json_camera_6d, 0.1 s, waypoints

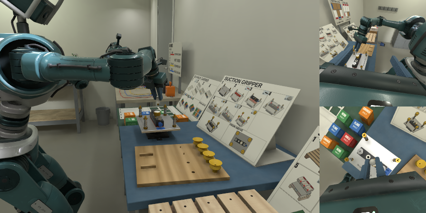R -8 -43 948, 21 74 63, 88 13 -45, 17. L -200 -255 1090, 30 45 -84, -95 20 -23, 110. Base. Camera 386, 1 -97 -26
{"right": {"position": [-0.008, -0.043, 0.948], "rotation": [0.420, -0.655, 0.628, 0.883, 0.135, -0.449], "gripper": 0.017}, "left": {"position": [-0.200, -0.255, 1.090], "rotation": [-0.064, -0.870, -0.489, -0.952, 0.201, -0.232], "gripper": 0.110}, "base": [0.000, 0.000, 0.000]}

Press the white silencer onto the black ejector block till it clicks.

{"right": {"position": [-0.018, -0.032, 0.982], "rotation": [0.403, -0.663, 0.631, 0.892, 0.130, -0.433], "gripper": 0.010}, "left": {"position": [-0.200, -0.255, 1.090], "rotation": [-0.064, -0.870, -0.489, -0.952, 0.201, -0.232], "gripper": 0.110}, "base": [0.000, 0.000, 0.000]}
